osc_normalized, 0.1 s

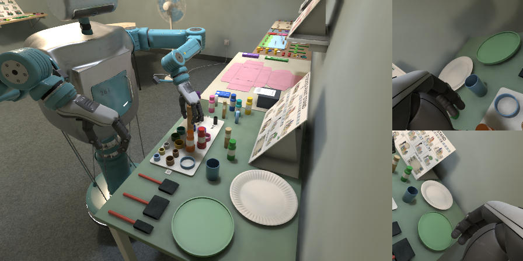R 485 -333 1074, 0 0 -100, 92 38 0, 41, tips 15 19 124, 21 75 126, 4 75 125. L 505 29 936, 0 -5 -100, -95 31 -2, 36, tips 15 -20 125, 22 -71 125, 4 -71 125. Base. Camera 854 -592 1419, -37 71 -61, 89 45 -1

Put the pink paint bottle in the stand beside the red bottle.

[0.000, 0.000, 0.000, 0.000, 0.000, 0.000, 0.15, 0.000, 0.000, 0.000, 0.000, 0.000, 0.000, 0.000, 0.000, 0.000, -0.009, 0.036, 0.126, 0.006, -0.006, -0.010, 0.07, 0.000, 0.000, 0.000, 0.000, 0.000, 0.000, 0.000, 0.000, 0.000, 0.000, 0.000, 0.000]
